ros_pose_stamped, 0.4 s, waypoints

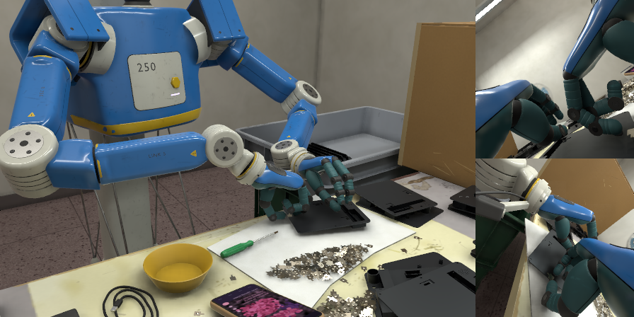R 554 8 757, 11 17 -98, 57 80 20, 5, tips 17 33 106, 18 62 108, 6 43 74. L 627 67 801, 76 -33 -56, -56 9 -82, 10, tips 15 -34 124, 21 -60 125, 4 -59 125. Base. Camera 1022 -606 1155, -67 66 -33, 70 71 0
right_pose: {position: {x: 0.5538, y: 0.0077, z: 0.7569}, orientation: {x: 0.303, y: 0.948, z: 0.097, w: 0.027}}
right_gripper: {position: 0.0048}
right_thumb: {thumb_x: 0.0174, thumb_y: 0.0327, thumb_z: 0.1062}
right_index: {index_x: 0.0179, index_y: 0.0615, index_z: 0.1080}
right_middle: {middle_x: 0.0059, middle_y: 0.0434, middle_z: 0.0738}
left_pose: {position: {x: 0.6271, y: 0.0668, z: 0.8008}, orientation: {x: -0.534, y: 0.702, z: -0.410, w: 0.233}}
left_gripper: {position: 0.0103}
left_thumb: {thumb_x: 0.0153, thumb_y: -0.0342, thumb_z: 0.1241}
left_index: {index_x: 0.0213, index_y: -0.0597, index_z: 0.1254}
left_middle: {middle_x: 0.0040, middle_y: -0.0593, middle_z: 0.1249}
base: {forward: 0.0000, left: 0.0000, turn_left: 0.000}

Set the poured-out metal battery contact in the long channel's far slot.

right_pose: {position: {x: 0.5545, y: 0.0096, z: 0.7552}, orientation: {x: 0.302, y: 0.946, z: 0.112, w: 0.035}}
right_gripper: {position: 0.0038}
right_thumb: {thumb_x: 0.0175, thumb_y: 0.0330, thumb_z: 0.1059}
right_index: {index_x: 0.0184, index_y: 0.0615, index_z: 0.1080}
right_middle: {middle_x: 0.0063, middle_y: 0.0429, middle_z: 0.0734}
left_pose: {position: {x: 0.6271, y: 0.0669, z: 0.8007}, orientation: {x: -0.537, y: 0.699, z: -0.409, w: 0.235}}
left_gripper: {position: 0.0093}
left_thumb: {thumb_x: 0.0154, thumb_y: -0.0343, thumb_z: 0.1242}
left_index: {index_x: 0.0213, index_y: -0.0598, index_z: 0.1254}
left_middle: {middle_x: 0.0040, middle_y: -0.0595, middle_z: 0.1250}
base: {forward: 0.0000, left: 0.0001, turn_left: 0.000}
